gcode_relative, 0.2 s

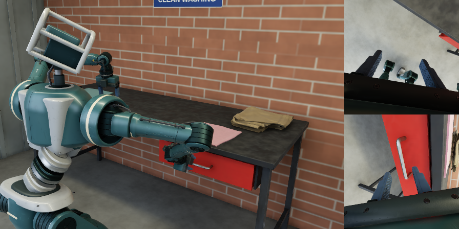R 498 -312 739, 84 0 -54, 54 1 84, 45. L 456 170 992, 17 4 -98, 26 -97 0, 81. Base. Camera -672 -945 1377, 81 52 -29, 55 -84 3

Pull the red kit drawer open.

T1 G91 G1 X10.6 Y-0.2 Z-5.2 A0.0 B0.0 C0.0 S40.7
